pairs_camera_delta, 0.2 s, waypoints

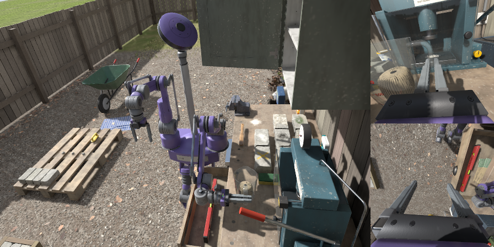R -238 91 1458, 12 85 52, 97 1 -25, 80. L 315 373 1265, 97 -1 -23, -18 58 -79, 9. Camera 1304, -13 -84 -52

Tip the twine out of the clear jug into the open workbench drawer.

R: position x=-1 y=+1 z=-2 rotation rx=+0.1 ry=+0.0 rz=+0.0 | L: position x=-7 y=-1 z=-2 rotation rx=-0.6 ry=-0.2 rz=+0.4 grip=-9
